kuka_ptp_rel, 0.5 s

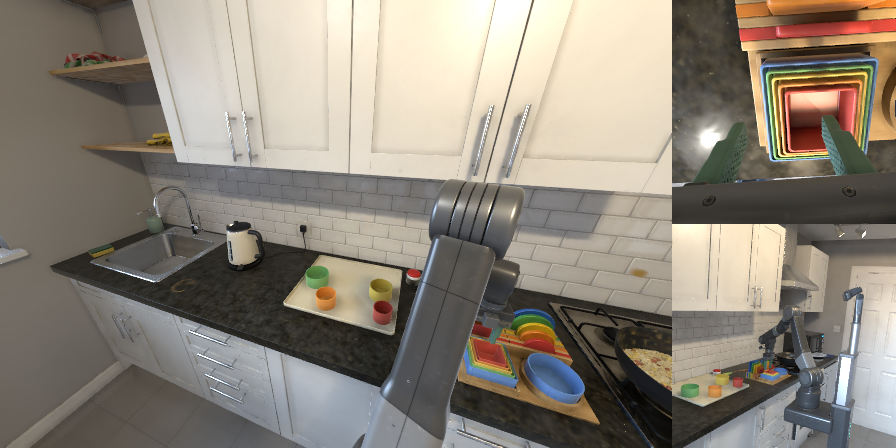R joints 23 37 85 0 58 -21, 495 -256 116, 0 0 -100, -4 -100 0, 64. Torso joints 524. Base. Camera -80 23 691, 88 25 -40, 27 -96 0

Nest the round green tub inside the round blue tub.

PTP_REL {A1 -15.42, A2 -1.54, A3 0.85, A4 -0.28, A5 0.44, A6 9.99}
GRIP(64.4)
